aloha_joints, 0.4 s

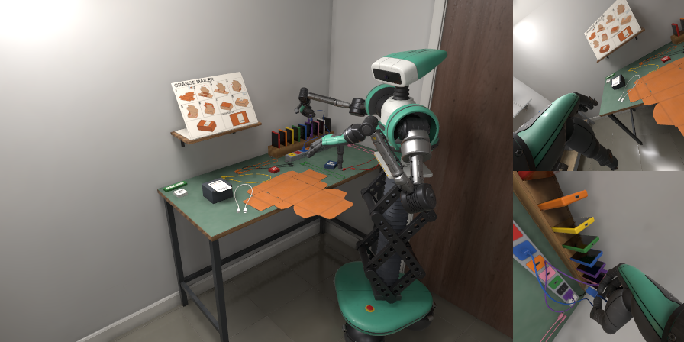R joints 22 67 -4 86 22 -112 17, 336 -647 1085, -68 -22 -70, 55 -78 -29, 1, tips 17 35 107, 18 57 108, 7 45 65, -10 43 58, -21 41 52. L joints 6 49 40 130 83 -94 -7, 370 343 1214, 24 -13 -96, -84 46 -27, 96, tips 15 12 123, 21 -106 124, 4 -106 125, -13 -107 122, -28 -104 102. Torso joints 357. Base. Camera 536 1626 1763, 7 -91 -42, -100 -6 -4
[0.099, 0.853, 0.702, 2.261, 1.450, -1.645, -0.121, 1.00, 0.015, 0.012, 0.123, 0.021, -0.106, 0.124, 0.004, -0.106, 0.125, -0.013, -0.107, 0.122, -0.028, -0.104, 0.102, 0.389, 1.177, -0.064, 1.496, 0.383, -1.951, 0.291, 0.01, 0.017, 0.035, 0.107, 0.018, 0.057, 0.108, 0.007, 0.045, 0.065, -0.010, 0.043, 0.058, -0.021, 0.041, 0.052, 0.357, 0.000, 0.000, 0.000]

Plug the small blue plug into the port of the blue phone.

[0.098, 0.852, 0.704, 2.260, 1.451, -1.646, -0.122, 1.00, 0.015, 0.012, 0.123, 0.021, -0.106, 0.124, 0.004, -0.106, 0.125, -0.013, -0.107, 0.122, -0.028, -0.104, 0.102, 0.767, 1.074, -0.251, 1.062, 0.233, -1.706, 0.121, 0.00, 0.018, 0.041, 0.104, 0.019, 0.052, 0.105, 0.007, 0.045, 0.064, -0.010, 0.043, 0.057, -0.021, 0.041, 0.051, 0.357, 0.000, 0.000, 0.000]
